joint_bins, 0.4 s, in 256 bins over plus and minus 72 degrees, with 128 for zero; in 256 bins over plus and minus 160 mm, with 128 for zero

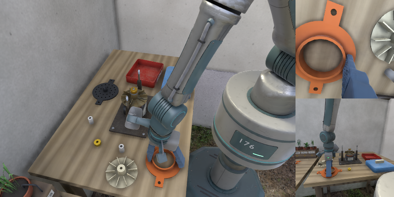R joints 35 36 122 -18 16 144, 411 -289 16, 4 -14 -99, 31 -94 14, 90. Torso joints 163. Base. Camera 711 -124 620, -61 -38 -69, -52 85 0

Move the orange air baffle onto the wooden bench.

129 127 128 129 129 126 255 128 128 128 128
